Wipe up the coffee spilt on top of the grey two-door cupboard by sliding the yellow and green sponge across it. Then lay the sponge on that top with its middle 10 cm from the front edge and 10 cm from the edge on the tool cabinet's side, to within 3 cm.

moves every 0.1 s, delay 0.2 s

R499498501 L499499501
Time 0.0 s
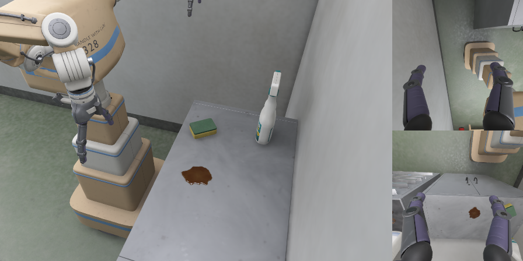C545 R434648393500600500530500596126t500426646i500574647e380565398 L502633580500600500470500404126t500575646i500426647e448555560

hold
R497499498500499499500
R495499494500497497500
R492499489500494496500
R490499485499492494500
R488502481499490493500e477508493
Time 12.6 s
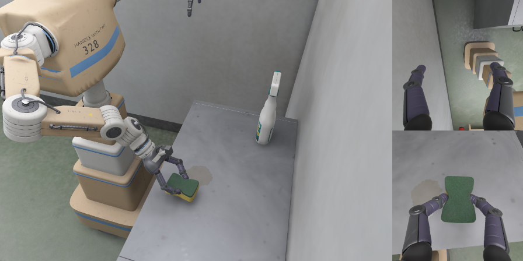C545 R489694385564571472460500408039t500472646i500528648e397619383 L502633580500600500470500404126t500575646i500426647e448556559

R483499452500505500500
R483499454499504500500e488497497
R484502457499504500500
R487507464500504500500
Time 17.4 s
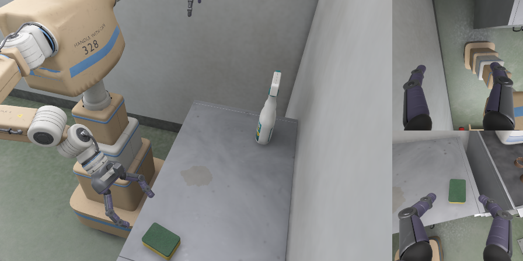C545 R464673354560571463448500414086t500448646i500551647e366613378 L502633580500600500470500404126t500575646i500426647e448556560

hold
hold
hold
hold
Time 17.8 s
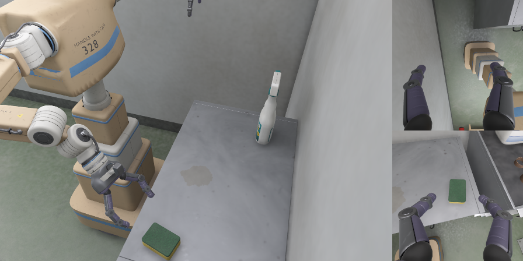C545 R464673354560571463448500414086t500448646i500551647e366613378 L502633580500600500470500404126t500575646i500426647e448556560

hold
hold
hold
hold
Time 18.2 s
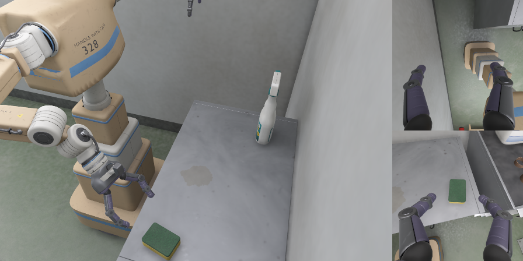C545 R464673354560571463448500414086t500448646i500551647e366613378 L502633580500600500470500404126t500575646i500426647e448556560

done
